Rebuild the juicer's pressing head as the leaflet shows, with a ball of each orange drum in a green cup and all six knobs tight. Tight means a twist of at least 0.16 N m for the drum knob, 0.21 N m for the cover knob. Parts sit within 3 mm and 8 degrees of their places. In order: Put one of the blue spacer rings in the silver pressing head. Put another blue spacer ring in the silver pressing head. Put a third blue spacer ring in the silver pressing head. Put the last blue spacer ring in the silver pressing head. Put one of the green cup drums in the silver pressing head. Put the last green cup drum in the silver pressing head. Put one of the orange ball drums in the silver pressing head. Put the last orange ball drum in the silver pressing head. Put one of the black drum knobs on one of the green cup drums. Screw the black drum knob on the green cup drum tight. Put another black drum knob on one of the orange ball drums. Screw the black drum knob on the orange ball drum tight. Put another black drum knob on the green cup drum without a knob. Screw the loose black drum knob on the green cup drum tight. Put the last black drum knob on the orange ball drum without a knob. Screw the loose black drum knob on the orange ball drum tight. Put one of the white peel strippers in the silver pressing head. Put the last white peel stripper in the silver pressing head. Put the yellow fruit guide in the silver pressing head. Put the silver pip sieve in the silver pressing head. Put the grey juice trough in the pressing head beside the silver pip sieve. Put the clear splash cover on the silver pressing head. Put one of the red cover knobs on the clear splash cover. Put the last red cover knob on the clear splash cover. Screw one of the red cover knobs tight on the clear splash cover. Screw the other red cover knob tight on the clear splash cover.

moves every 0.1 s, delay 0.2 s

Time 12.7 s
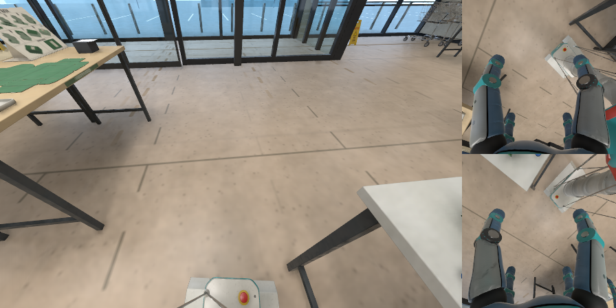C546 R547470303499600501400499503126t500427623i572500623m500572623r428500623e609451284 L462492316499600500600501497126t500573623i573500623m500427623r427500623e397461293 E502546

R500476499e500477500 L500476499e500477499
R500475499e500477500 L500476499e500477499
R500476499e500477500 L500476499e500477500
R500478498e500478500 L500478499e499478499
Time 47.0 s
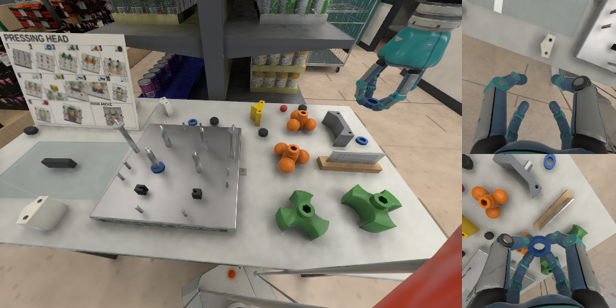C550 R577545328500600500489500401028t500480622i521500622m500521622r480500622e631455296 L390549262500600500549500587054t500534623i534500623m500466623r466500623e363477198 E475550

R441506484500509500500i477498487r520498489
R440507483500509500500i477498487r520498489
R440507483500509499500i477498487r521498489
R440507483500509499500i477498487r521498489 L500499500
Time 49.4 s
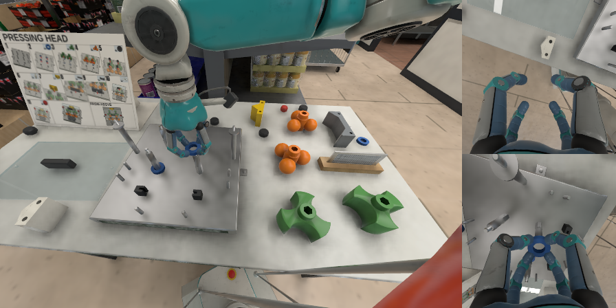C550 R478564310500600500443500418028t500479622i521500622m500521622r480500622e550502318 L390550262500600500549500587054t500534623i534500623m500466623r466500623e364477197 E475550

R500519499i481497490r517497492
R501526499i481497491r517497492
R501527499i481497491r517497492
R500524499i482497491m500482491r517497492
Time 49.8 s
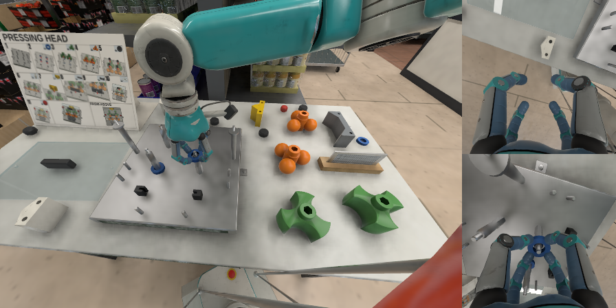C550 R478571310500600500443500418028t500479622i521500622m500521622r479500622e549505316 L390550262500600500549500587054t500534623i534500623m500466623r466500623e364477197 E475550

R500521500i482497491r517497492
R500519499i482497491r517497492 L500498499
R500515499i482497491r517497492
R500511499i482497491r517497492
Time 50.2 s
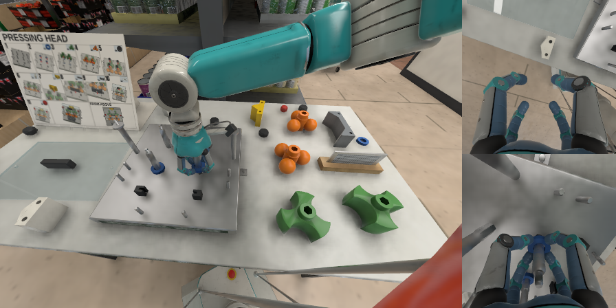C550 R478582310500600500443500418028t500479622i521500622m500521622r479500622e548510312 L390550262500600500549500587054t500534623i534500623m500466623r466500623e364477197 E475550

R501506499i482497491r517497492
Ri482497491r517497492
Ri482497491r517497492
Ri482497491r517497492
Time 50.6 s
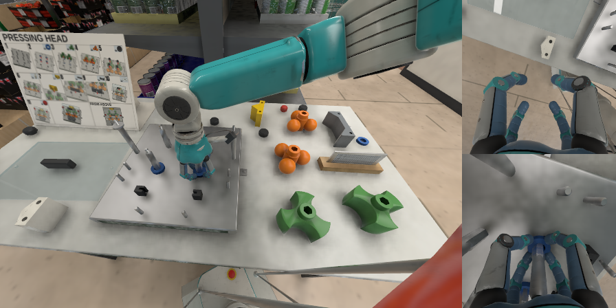C550 R478587310500600500443500418028t500479622i521500622m500521622r480500622e547512311 L390550262500600500549500587054t500534623i534500623m500466623r466500623e364477197 E475550

Rt500510496i486497494m500486494r513497495
Rt500503498i495499498m500495498r504499498
R500498500t500499500i501500500m500501500r499500500
Rt500498500i502500500m500502500r498500500
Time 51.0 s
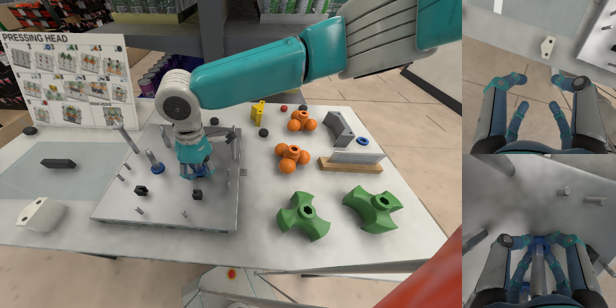C550 R478587310500600500443500418028t500479622i521500622m500521622r479500622e547512311 L390550262500600500549500587054t500534623i534500623m500466623r466500623e364477197 E475550

R500496500t500497500i503500500m500503500r497500500
R501491499t500496500i504500500m500504500r496500500e500494505
R501482499t500495500i505500500m500506500r494500500
R500468500
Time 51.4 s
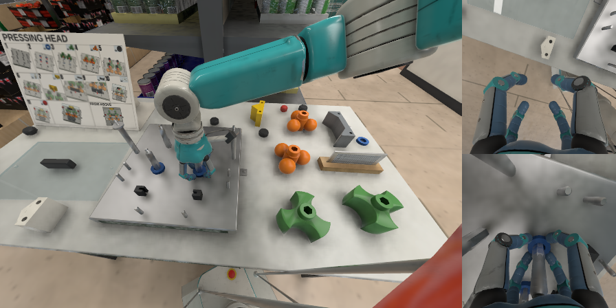C550 R478586310500600500443500418034t500476622i524500622m500524623r477500622e547512311 L390550262500600500549500587054t500534623i534500623m500466623r466500623e364477197 E475550

R500455500t500497501i503500501r496500501
R501447500
R502446500500501499500
R507452501500502499500
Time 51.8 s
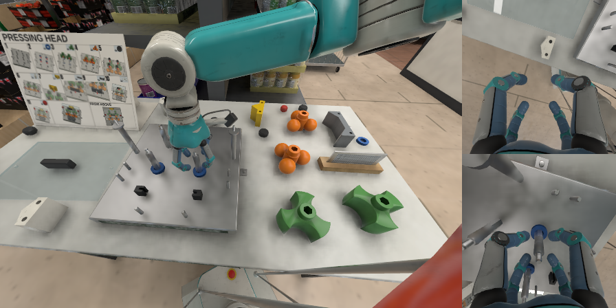C550 R478572310499600500443500418044t500471623i529500623m500529623r471500623e549506315 L390550262500600500549500587054t500534623i534500623m500466623r466500623e364477197 E475550

R515462504500503500500
R527471508500504500500
R539478511500505499500
R548486514500505499500
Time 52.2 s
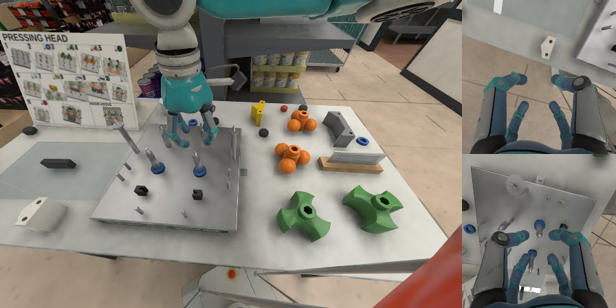C550 R483553311499600500440500420045t500471623i529500623m500529623r470500623e553498321 L390550262500600500549500587054t500534623i534500623m500466623r466500623e364477197 E475550

R554494515499505500500
R558501516499505500500
R560505516500506500500
R559509515500506500500
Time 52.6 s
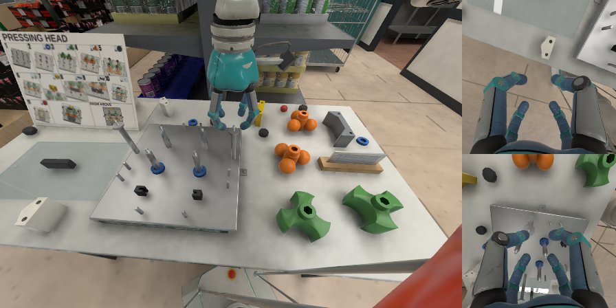C550 R503549318500600500434500425045t500471623i529500623m500529623r470500623e572494324 L390550262500600500549500587054t500534623i534500623m500466623r466500623e364477197 E475550

R558512515500506500500t500498500i502500500m500502501r498500500
R557515515500506500500
R557516514500506500500
R558515514500506500500m500501500
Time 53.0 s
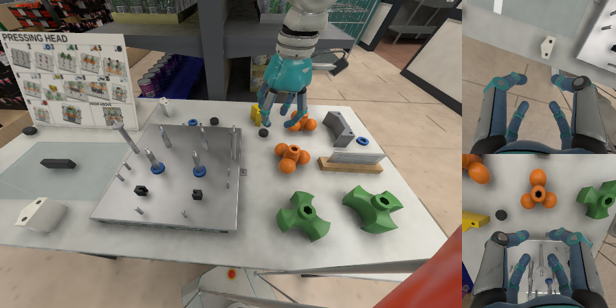C550 R529554325500600500428500431047t500470623i530500623m500530623r470500623e597491319 L390550262500600500549500587054t500534623i534500623m500466623r466500623e363477197 E475550

R558514515500506500500t500497500i503500500m500503500r497500500
R558513515500506500500
R559513514500506500500r498500500
R559512514500506500500
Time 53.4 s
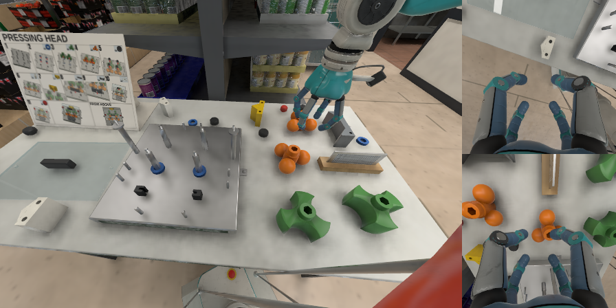C550 R554561331500600500422500437051t500467623i532500623m500532624r467500623e616484310 L390550262500600500549500587054t500534623i534500623m500466623r466500623e363477197 E475550

R559511514500506500500
R559510514500506499500
R559510514500506499500
R558512513500506500500
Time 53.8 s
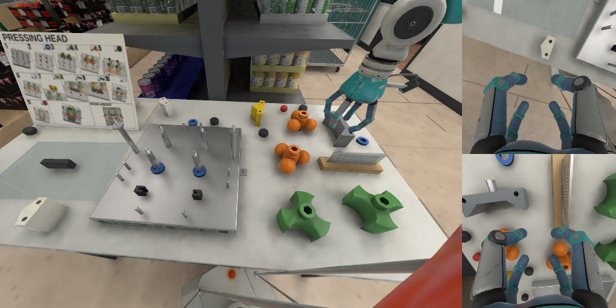C550 R579567338500600500417500444054t500466623i534500623m500534624r466500623e627476301 L390550262500600500549500587054t500534623i534500623m500466623r466500623e363477197 E475550

R555515513500505500500
R548518511500505500500
R541521510501505500500
R531525507501504500500
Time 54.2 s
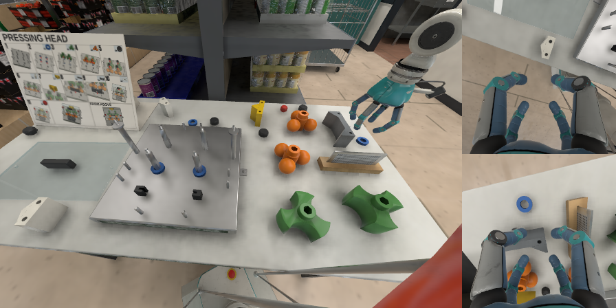C550 R603573344500600500413500451054t500466623i534500623m500534624r466500623e631473296 L390550262500600500549500587054t500534623i534500623m500466623r466500623e363477197 E475550

R521527504500503499500
R512523502500503499500e493517504
R505516501
R501507501
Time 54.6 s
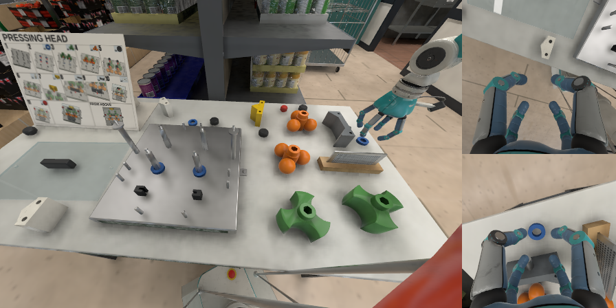C550 R615584347500600500410500456054t500466623i534500623m500534624r466500623e631481295 L390550262500600500549500587054t500534623i534500623m500466623r466500623e363477197 E475550

hold
hold
hold
R501502500
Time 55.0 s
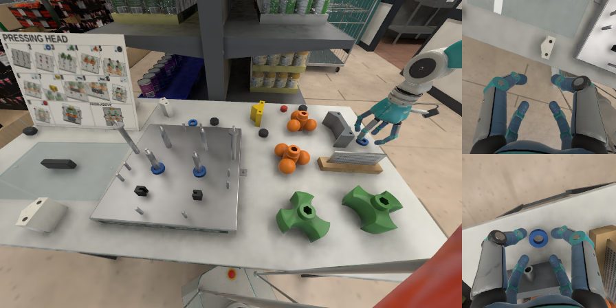C550 R616588347500600500410500457054t500466623i534500623m500534624r466500623e629484296 L390550262500600500549500587054t500534623i534500623m500466623r466500623e363477197 E475550

R501506500
R501510500
R501512500
R500511500
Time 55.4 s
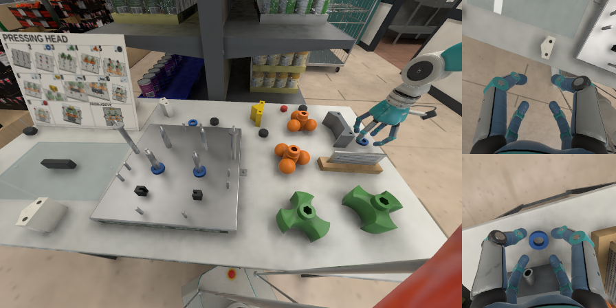C550 R616590347500600500410500457054t500466623i534500623m500534624r466500623e629486296 L390550262500600500549500587054t500534623i534500623m500466623r466500623e363477197 E475550

R500507500
R500503500
hold
hold
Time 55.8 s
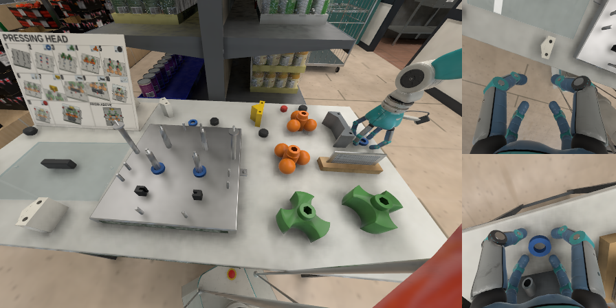C550 R616594347500600500410500457054t500466623i534500623m500534623r467500623e627490297 L390550262500600500549500587054t500534623i534500623m500466623r466500623e364477198 E475550

R501501499
Rt500505500i495500500m500495500r504500500
Rt500513500i488500500m500488500r512500500
R500500499i488500500m500488500
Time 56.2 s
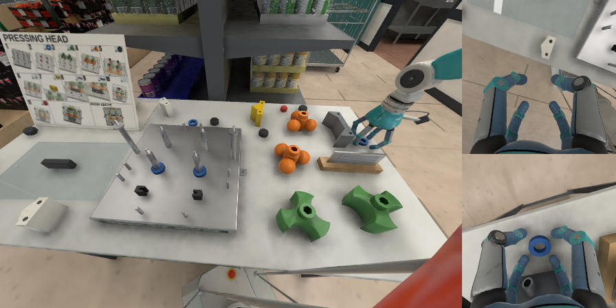C550 R616594347500600500410500457054t500466623i534500623m500534623r467500623e627490297 L390550262500600500549500587054t500534623i534500623m500466623r466500623e364477198 E475550

R500495498t500511500i487500500m500488500r512500500
R500490498t500507497i490500496m500489496r510500496
R501486499t500513494i482500491m500481491r517500492
R500486499t500516492i478500488m500477488r521500489
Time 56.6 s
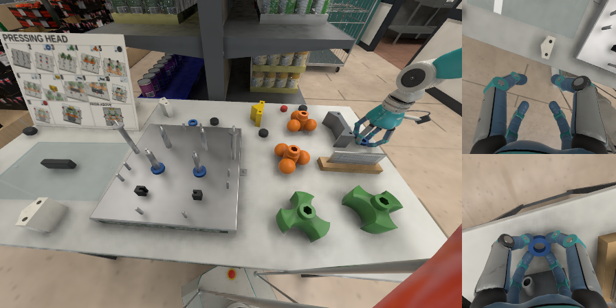C550 R616593347500600500410500457031t500479624i522500624m500523624r478500623e627489296 L390550262500600500549500587054t500534623i534500623m500466623r466500623e363477197 E475550

R500490500
Rt500515492r520500489
Rm500478488r521500489
Rt500516492i478500489m500477488
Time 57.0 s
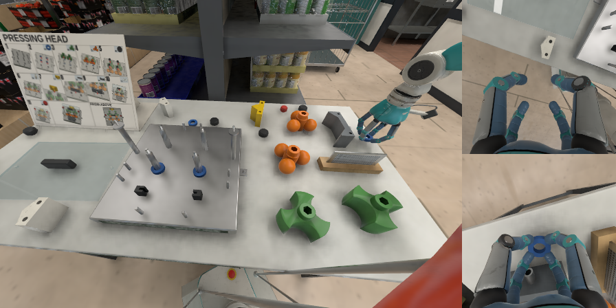C550 R616589347500600500410500457028t500480623i521500622m500521623r480500622e629486296 L390550262500600500549500587054t500534623i534500623m500466623r466500623e363477198 E475550

R500497499i477500488m500476487
R499492499r522500488
R498485499500499500500t500517491i477500487
R492477499500497500500
R484473498500497500500
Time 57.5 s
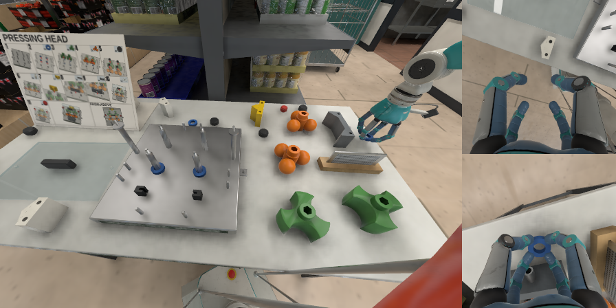C550 R616588347500600500409500457028t500480622i521500622m500521623r480500622e629485296 L390550262500600500549500587054t500534623i534500623m500466623r466500623e363477197 E475550

R474475498500496501500
R466479497500496501500
R458485496500496500500
R452490496500495500500
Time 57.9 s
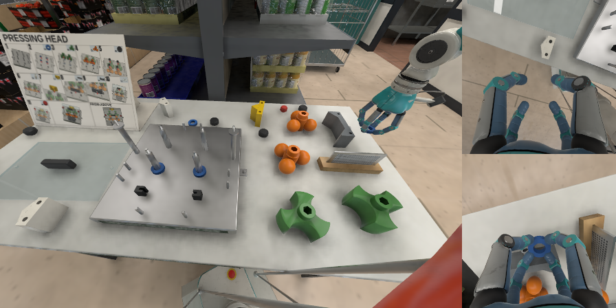C550 R609578347500600500412500453027t500480622i521500622m500521623r480500622e631478296 L390550262500600500549500587054t500534623i534500623m500466623r466500623e363477198 E475550

R445494496499494500500
R441496495499494500500
R438497495500493500500e478516520
R438495496500493500500e474517521
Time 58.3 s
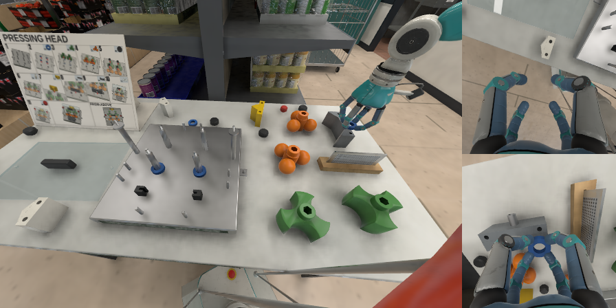C550 R589574345500600500415500447027t500480622i521500622m500521623r480500622e627479300 L390550262500600500549500587054t500534623i534500623m500466623r466500623e363477198 E475550

R438493497500494500500
R439492497500494501500
R439491497500493501500
R439488499500493500500
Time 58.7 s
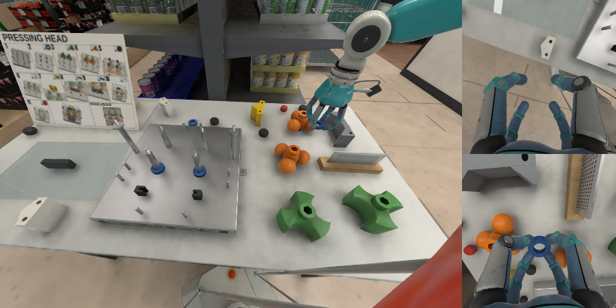C550 R562572343500600500421500439027t500480622i521500622m500521623r480500622e617487308 L390550262500600500549500587054t500534623i534500623m500466623r466500623e364477197 E475550

R439486500501494500500
R440485499501494500500
R440486498500493500500
R440486497500493500500
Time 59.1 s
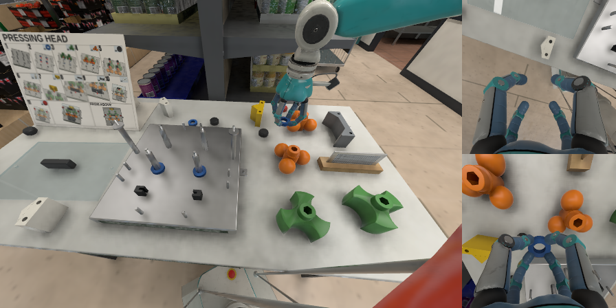C550 R536568343500600500427500432027t500480622i521500622m500521623r480500622e600493317 L390550262500600500549500587054t500534623i534500623m500466623r466500623e364477197 E475550

R440486494500494500500
R440487491501494500500
R441489486501494500500
R445491482500494500500
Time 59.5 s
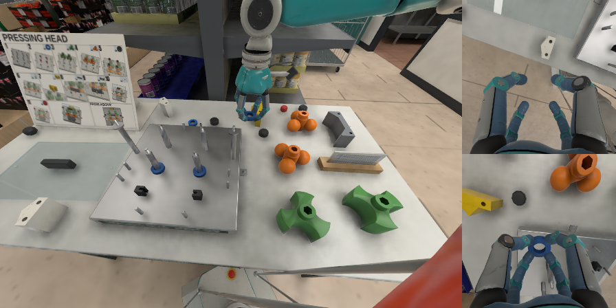C550 R510563342500600500434500425027t500480622i521500622m500521623r480500622e578496322 L390550262500600500549500587054t500534623i534500623m500466623r466500623e364477197 E475550

R453495481500494501500
R462498484501495501500i477500488m500475486
R477503490
R489505495500499500500
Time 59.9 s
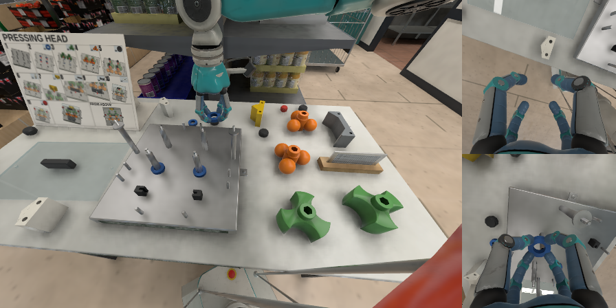C550 R486560335500600500441500419027t500480622i521500622m500521623r480500622e557497322 L390550262500600500549500587054t500534623i534500623m500466623r466500623e364477197 E475550

R498504498
R500500498
Re500497502
hold
